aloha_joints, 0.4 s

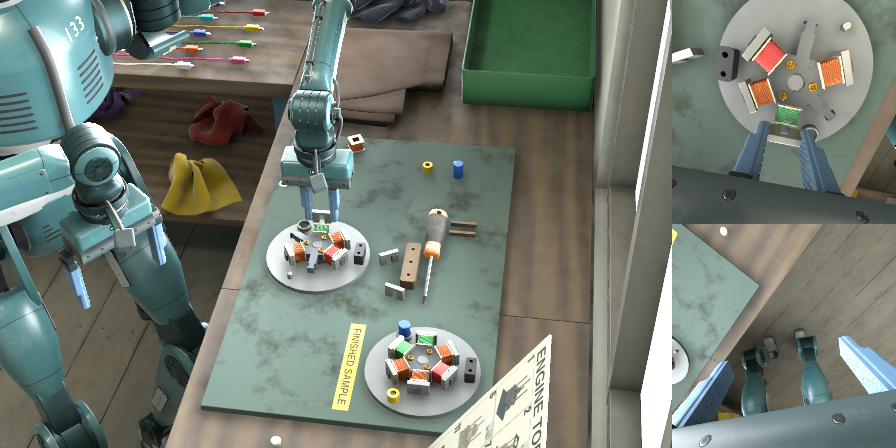R joints 102 31 -92 108 -79 91 -103, 408 -84 256, 0 0 -100, 0 -100 0, 110. L joints 92 76 -119 125 73 -67 1, 328 323 68, 1 1 -100, -77 -63 -1, 31. Torso joints 388. Base. Camera 1441 -524 1301, -58 46 -67, 65 76 -5
[1.607, 1.330, -2.085, 2.178, 1.279, -1.177, 0.021, 0.28, 1.774, 0.541, -1.609, 1.884, -1.385, 1.580, -1.801, 1.00, 0.388, 0.000, 0.000, 0.000]

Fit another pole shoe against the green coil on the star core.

[1.590, 1.319, -2.090, 2.169, 1.265, -1.160, 0.028, 0.00, 1.774, 0.541, -1.609, 1.884, -1.385, 1.580, -1.801, 1.00, 0.388, 0.000, 0.000, 0.000]
